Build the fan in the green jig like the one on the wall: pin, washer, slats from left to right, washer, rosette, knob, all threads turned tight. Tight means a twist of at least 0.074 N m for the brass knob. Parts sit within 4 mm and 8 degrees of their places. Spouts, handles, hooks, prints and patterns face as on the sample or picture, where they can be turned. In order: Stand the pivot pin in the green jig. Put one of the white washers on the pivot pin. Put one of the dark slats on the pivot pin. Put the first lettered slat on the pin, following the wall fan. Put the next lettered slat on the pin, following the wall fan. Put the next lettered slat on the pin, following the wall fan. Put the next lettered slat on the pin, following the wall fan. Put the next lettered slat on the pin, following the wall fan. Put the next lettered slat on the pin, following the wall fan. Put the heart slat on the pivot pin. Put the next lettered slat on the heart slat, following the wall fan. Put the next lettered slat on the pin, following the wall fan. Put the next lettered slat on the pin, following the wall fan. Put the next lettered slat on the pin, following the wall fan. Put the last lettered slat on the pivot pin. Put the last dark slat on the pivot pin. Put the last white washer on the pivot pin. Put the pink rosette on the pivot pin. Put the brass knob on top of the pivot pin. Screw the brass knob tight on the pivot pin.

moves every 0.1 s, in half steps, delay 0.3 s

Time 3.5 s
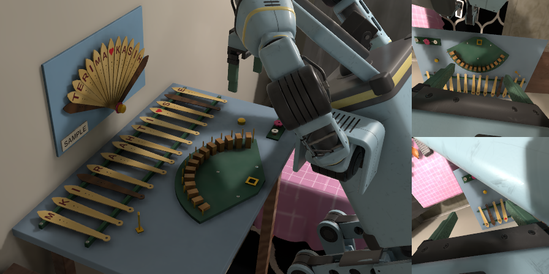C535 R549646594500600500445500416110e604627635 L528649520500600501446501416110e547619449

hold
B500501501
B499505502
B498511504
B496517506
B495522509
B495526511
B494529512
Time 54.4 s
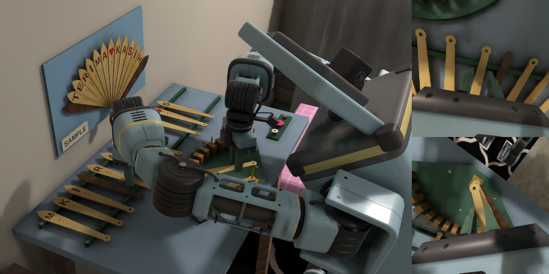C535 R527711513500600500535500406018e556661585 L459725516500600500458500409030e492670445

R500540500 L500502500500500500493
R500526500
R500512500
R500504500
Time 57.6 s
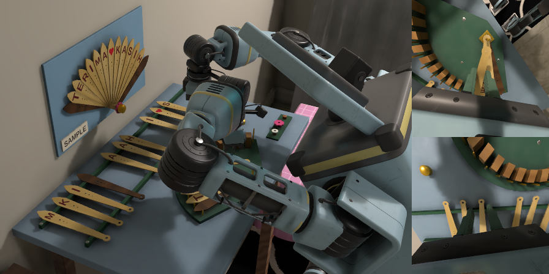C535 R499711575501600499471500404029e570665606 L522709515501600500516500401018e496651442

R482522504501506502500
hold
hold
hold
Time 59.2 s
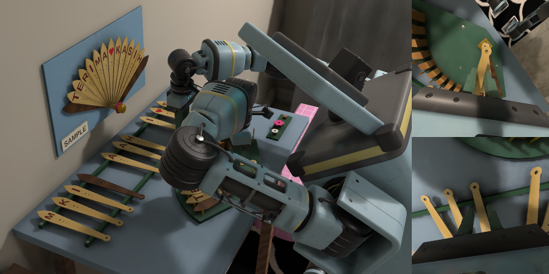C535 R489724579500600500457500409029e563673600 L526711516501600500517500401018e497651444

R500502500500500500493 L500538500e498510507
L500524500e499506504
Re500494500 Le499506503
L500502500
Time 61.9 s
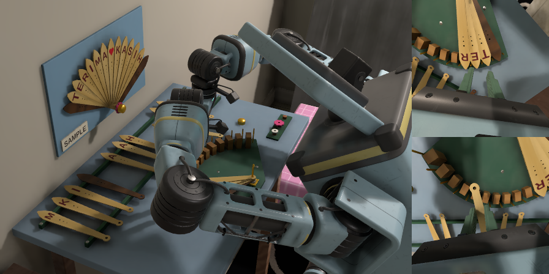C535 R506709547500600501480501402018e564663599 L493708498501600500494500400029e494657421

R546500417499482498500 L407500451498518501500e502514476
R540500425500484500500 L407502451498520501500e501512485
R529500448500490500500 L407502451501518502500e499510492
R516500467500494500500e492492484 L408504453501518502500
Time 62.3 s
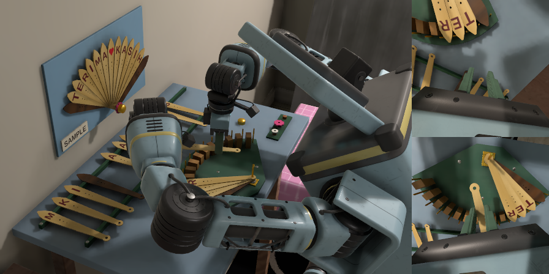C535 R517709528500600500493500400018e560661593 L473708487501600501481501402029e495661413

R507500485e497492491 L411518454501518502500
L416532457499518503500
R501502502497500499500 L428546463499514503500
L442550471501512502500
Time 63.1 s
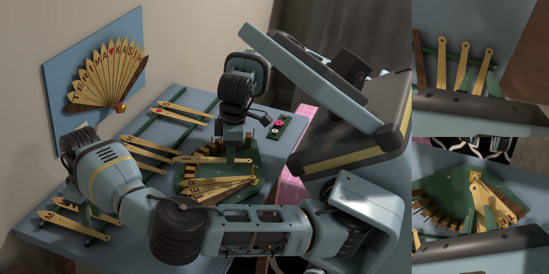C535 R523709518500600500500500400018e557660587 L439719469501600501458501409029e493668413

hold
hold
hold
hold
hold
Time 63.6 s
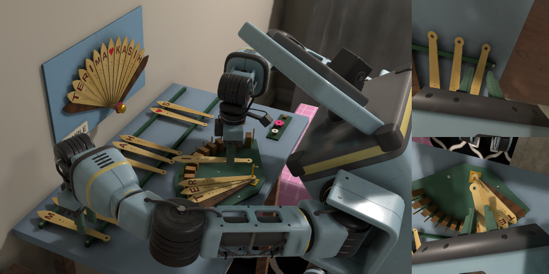C535 R523709518500600500500500400018e557659587 L437721468501600500458500409029e492670414

R508504499 L501504502
R515508499500498500500 L501508502
R517510501 L501516502500502500500
R515514499 L498520501
R508520499 L498518501
R502526499 L500512500500500500485
R498536501
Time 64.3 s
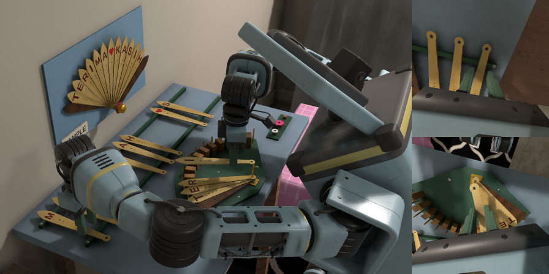C535 R525710518500600500501500400018e558660588 L437723468501600500457501410029e492671414

R500544500 L500502500
R500536500 L500502500500500500492
R500524500
R500510500
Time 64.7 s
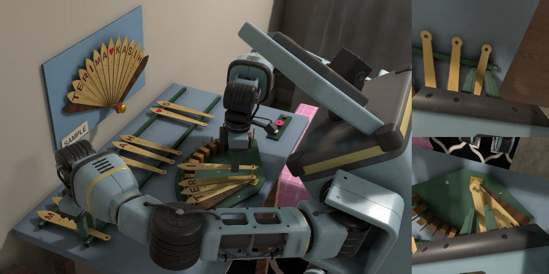C535 R526716518500600500501500400018e557663589 L437726468501600500457501410019e492672414

R500504500 L500502500500500500504
hold
hold
hold
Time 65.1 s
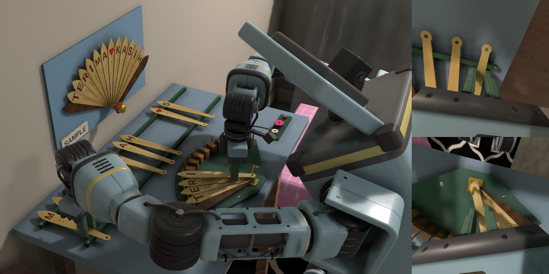C535 R526721518500600500501500400018e556666589 L437726468501600500457501410019e492672414

hold
R500498500500500500511 L500488500
L503472503
L514444510500498500500
L529428518e508462499
R501488502 L553434533500496500500
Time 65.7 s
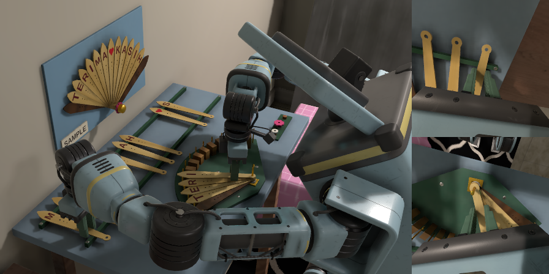C535 R526721518500600500501500400021e556666589 L437725468501600500457501410019e492672414

R498476505 L577452546500492500500
R492456520500504500500 L590476554500492500500
R485442537500508500500 L593490557499492498500e504484501
R474450562500512500500e530474532 L596498558499492498500
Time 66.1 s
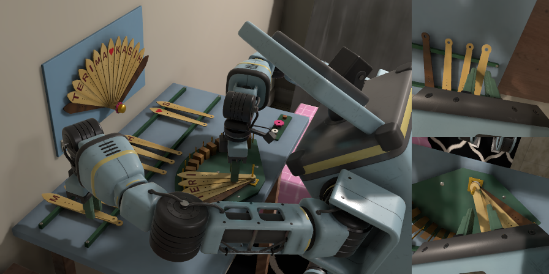C535 R526720518500600500501500400029e557665589 L443712473500600500459501409019e493666414

R465468584500514500500 L597500560499492498500
R463484595500516500500 L594500559501492497500
R461496598500518500500 L597502560501492497500
R460500598500518500500 L594500559500492500500
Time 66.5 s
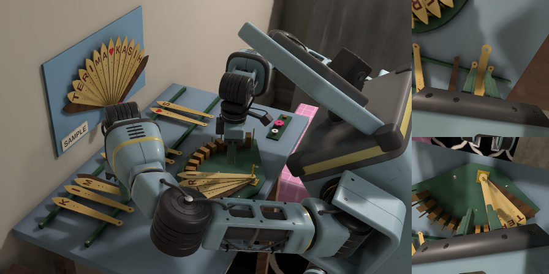C535 R523710525500600500496500400029e561661593 L463709484500600500465500406019e494662414

R460502598502518499500 L594500559500492500500e499482547
R461502598502518499500 L596498558502490499500e502478548
R461500596500518500500 L596498558501490497500e503480558
R459500596501518502500 L596500558499492498500e505480564
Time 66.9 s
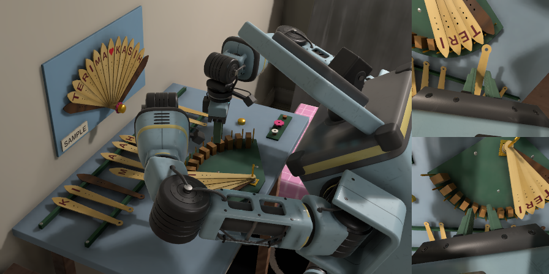C535 R514708546500600499483499401029e567662602 L483709497500600500470500405019e493660420

R459506596501518502500 L593500557499492498500
R461516596500518500500 L588498554500492500500
R465530588502516499500 L577500548500494500500
R469544576503514501500 L558502535502496499500
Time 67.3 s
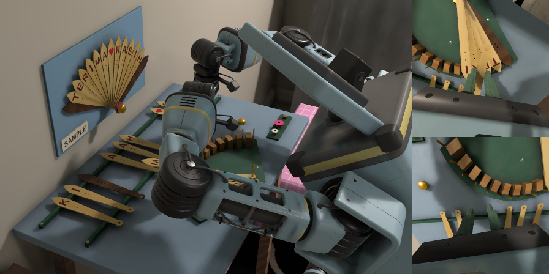C535 R505708567500600500470500405029e571664606 L504709510500600500477500403019e494656433

R474552560501512502500e499520503 L535500522502496499500
R482542540 L516500509
R491528522500504500500
R496514508
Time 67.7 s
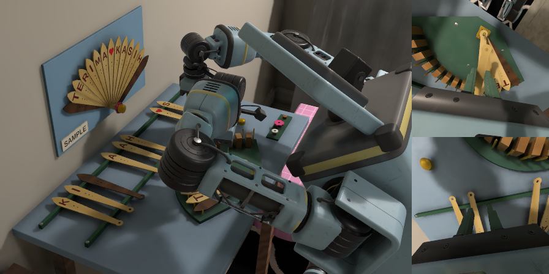C535 R498714586500600500459500409029e571668608 L520709520500600500481500402019e496653446

hold
hold
R500500500
hold
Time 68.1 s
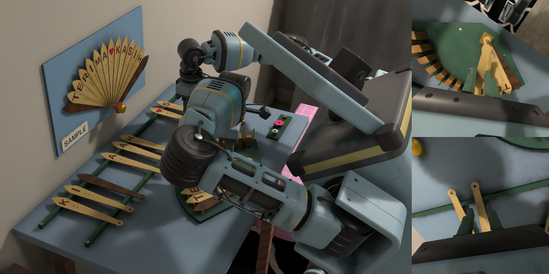C535 R495721592500600499455500411029e571671607 L522709521500600500483500402019e497652447

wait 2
L508502499500502500500
L516504497
L518508496
L514512497500502500500
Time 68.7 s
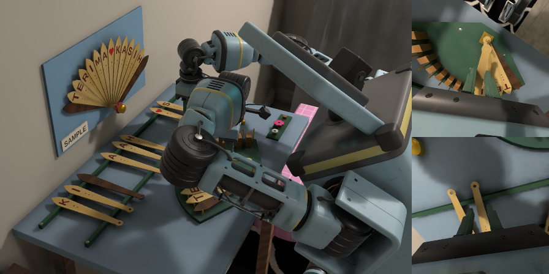C535 R495721592500600500455500411029e571671607 L523709521500600500482500402019e497652447

L508520499
L502526499
L500534500
L500542500e497512503
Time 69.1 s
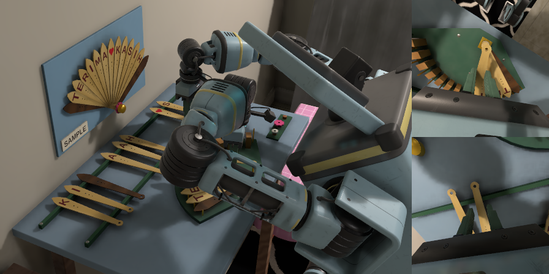C535 R495721592500600500455500411029e571671608 L526711521500600501481501402019e497653448

L500536500e497512503
L498522501e496512501
L500510500e498506501
hold
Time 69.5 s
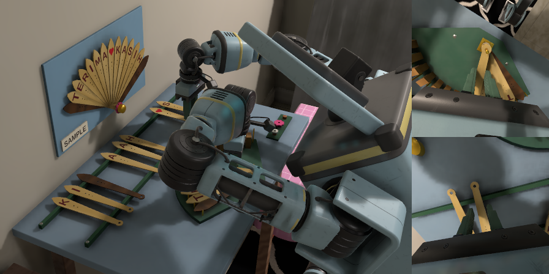C535 R495721592500600500455500411029e571671608 L526719521500600500481500402019e496656449

hold
hold
L500498500500500500510
hold
hold
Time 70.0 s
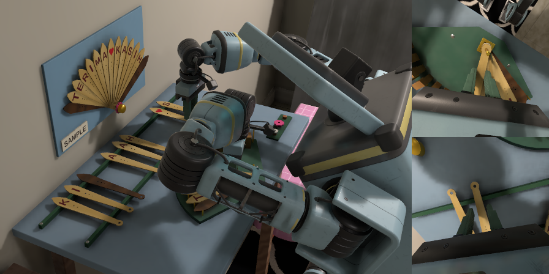C535 R495721592500600500455500411029e571671608 L526721521500600500481500402019e495657449

hold
L498494501
L498482501
L486464503
L466448505500504500500
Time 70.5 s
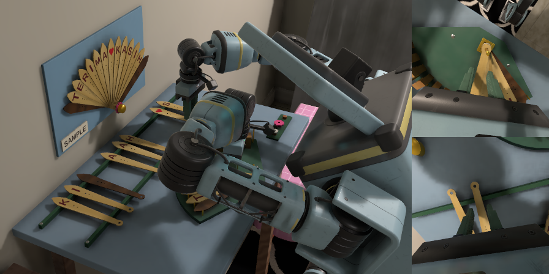C535 R495721592500600500455500411029e571671608 L526721521500600500481500402029e495657449

L440448510500506500500
L417462516500510500500e499498490
L401480519500512500500e497508497
L395494519500512500500e498510505
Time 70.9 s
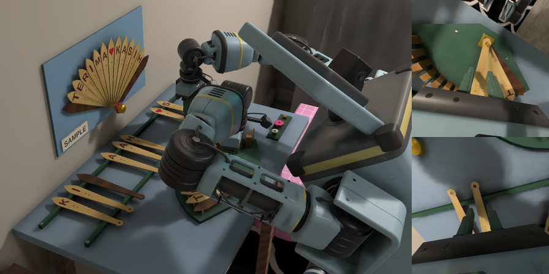C535 R495721592500600500455500411029e571671608 L522714521500600500480500402029e496655448

L394502517500510500500
L392502518501510502500
L395510519501512502500
L397522520501512502500
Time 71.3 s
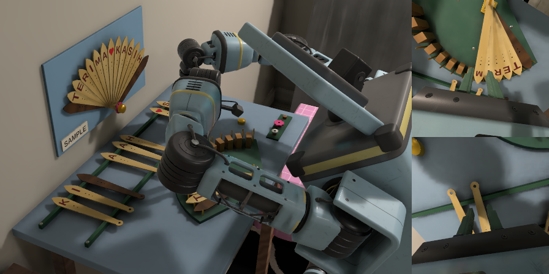C535 R495721592500600500455500411029e571671608 L503708525501600500472501404029e495656447

L407538519501510502500e502530535
L422552514501508502500e502528535
L444550510501506502500
L465538508501504502500
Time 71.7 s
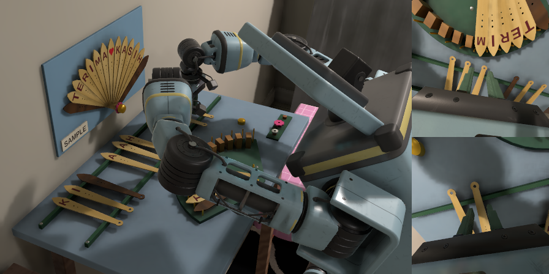C535 R495721592500600500455500411029e571671608 L480710528501600500464501407029e495661452

L483522506
L494510502
hold
hold
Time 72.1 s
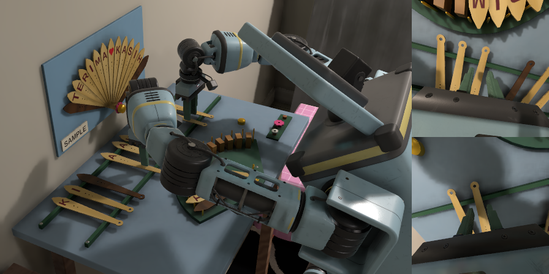C535 R495721592500600500455500411029e571671608 L467720531501600500460501408029e495667458

hold
hold
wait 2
L500504500
L500508500
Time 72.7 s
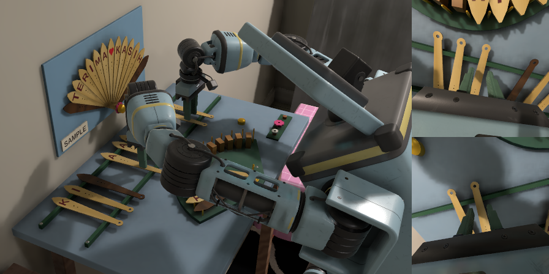C535 R495721592500600500455500411029e571671608 L466721531500600501460501408029e495668458

L500516500
L500522500
L500520500
L498512501
hold
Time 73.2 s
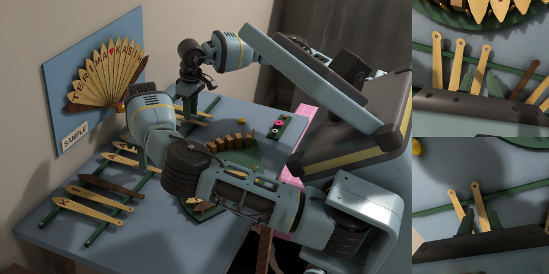C535 R495721592500600500455500411029e571671608 L467723531500600501460501408029e495669458

L501502502
L501500502500500500486
L500500500
hold
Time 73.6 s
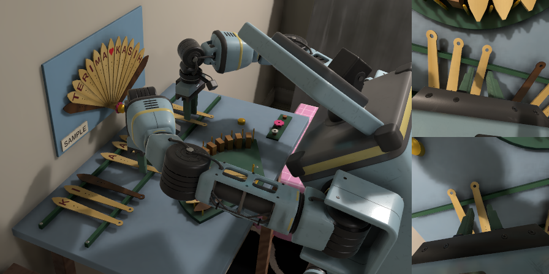C535 R495721592500600500455500411029e571671608 L466726531500600500460501408029e495670458

L500500500500500500492
hold
hold
L500500500500500500504
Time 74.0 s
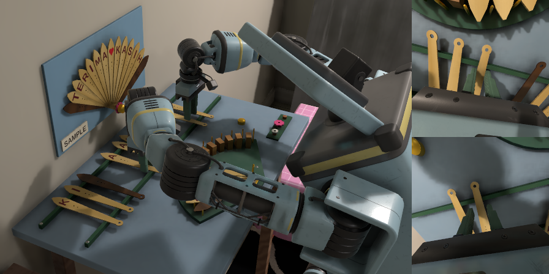C535 R495721592500600500455500411029e571671608 L466726531500600500460501408019e495670458

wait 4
L502490499
L504474499
L510450499
L524434496
L551434493e504454480
L577446491500498500500
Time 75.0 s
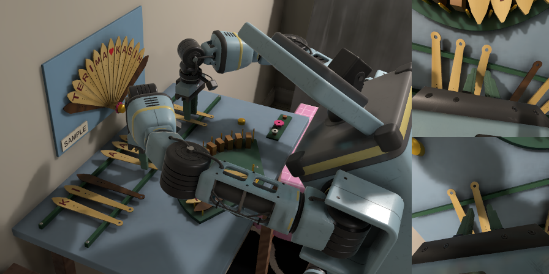C535 R495721592500600500455500411029e571671608 L467722531500600501460501408019e495669458

L593468487499496498500
L599488487499496498500
L603498486
L606500487499498498500e502482489
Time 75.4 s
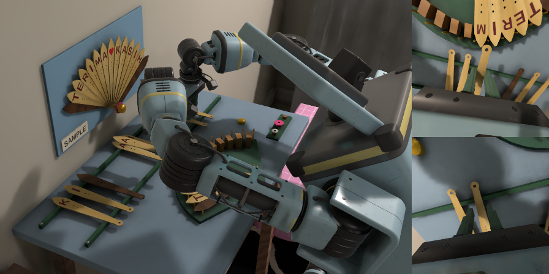C535 R495721592500600500455500411029e571671608 L479709529500600501461501408019e495661454

L604500488499496498500e504482494
L601500487e507480502
L594500489499496498500
L583500489
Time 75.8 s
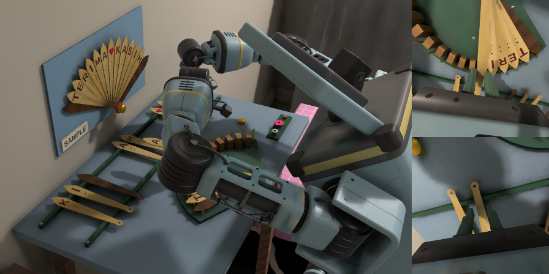C535 R495721592500600500455500411029e571671608 L501709527500600500463500407019e495657449

R500500500 L559502493
L537500496500500500500
L516500499
hold
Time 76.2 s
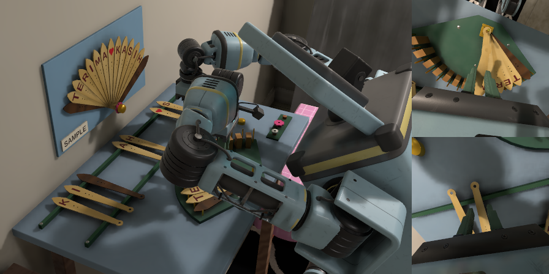C535 R495721592500600500455500411029e571671608 L520709524500600500465500406019e497654450

L500500500
hold
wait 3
R500504500 L508504497
R500510500 L513506494
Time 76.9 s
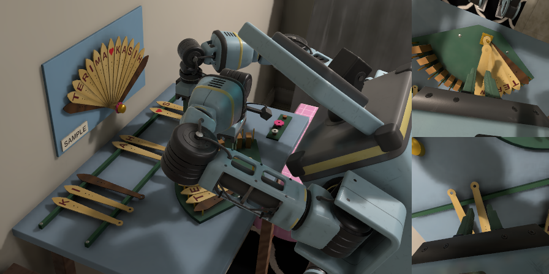C535 R495721592500600500455500411029e571671608 L524709524500600500465500406019e497653451

R500518500 L514510493
R500522500 L513512495
R501518502 L508518497
R501512502500500500485 L504522499
R500506500 L500532500
